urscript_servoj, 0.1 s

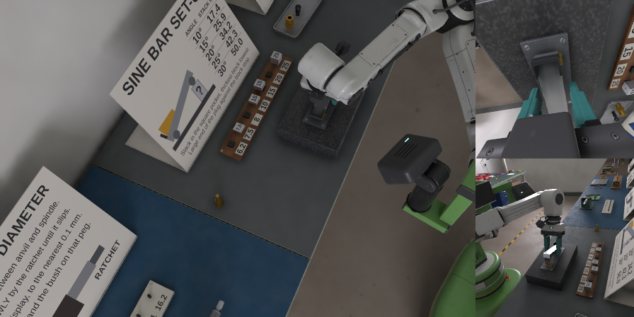R joints 45 114 -76 122 110 -107 -21, 763 22 92, 6 -34 -94, 98 17 0, 46. Torso joints 126. Camera 455 698 1175, 32 -33 -89, -81 -58 -7
servoj([0.7788, 1.9895, -1.3280, 2.1234, 1.9246, -1.8699, -0.3726])
rq_move(131)
set_torso([0.126])

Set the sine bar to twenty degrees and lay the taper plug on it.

servoj([0.7404, 2.0115, -1.3075, 2.1109, 1.9455, -1.8905, -0.3843])
